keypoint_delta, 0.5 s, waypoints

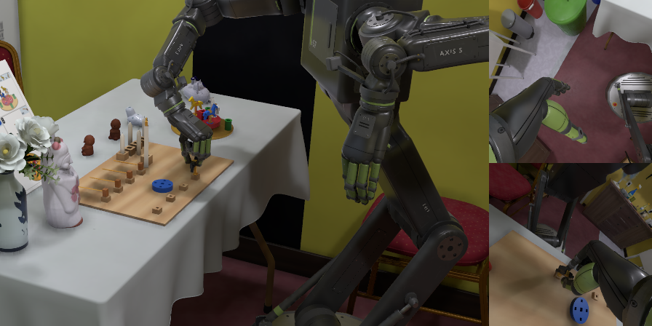R -74 835 1873, 0 100 0, 93 0 -37, 9, tips 15 25 124, 16 54 126, 6 43 74, -10 40 66, -21 39 60. L 263 606 1357, 38 82 42, 54 -57 62, 96, tips 15 12 123, 21 -106 124, 4 -106 125, -13 -107 122, -28 -104 102. Base. Camera 1635, 2 41 91, 100 -6 0

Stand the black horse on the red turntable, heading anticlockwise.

R500500500508500497492500503t501515497i502486494m500500495r500500495l501500496 L500500500500500500500500500 B500500500
